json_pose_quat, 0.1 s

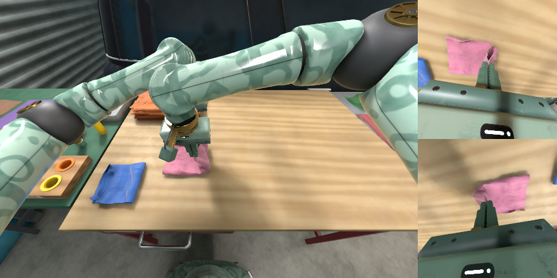R 437 45 918, 8 -8 -99, 1 100 -8, 2. L 541 50 919, -9 -13 -99, 0 -99 13, 2. Base. Head 0 49. Camera 197 0 1252, 66 0 -75, 0 -100 0
{"right": {"position": [0.437, 0.045, 0.918], "rotation": [0.041, 0.002, 0.998, -0.042], "gripper": 0.002}, "left": {"position": [0.541, 0.050, 0.919], "rotation": [0.066, 0.997, -0.003, -0.043], "gripper": 0.002}, "base": [0.000, 0.000, 0.000], "head": [0.000, 0.850]}

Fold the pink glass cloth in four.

{"right": {"position": [0.437, 0.059, 0.911], "rotation": [0.041, 0.002, 0.998, -0.051], "gripper": 0.000}, "left": {"position": [0.541, 0.065, 0.912], "rotation": [0.088, 0.995, -0.004, -0.043], "gripper": 0.000}, "base": [0.000, 0.000, 0.001], "head": [0.000, 0.848]}
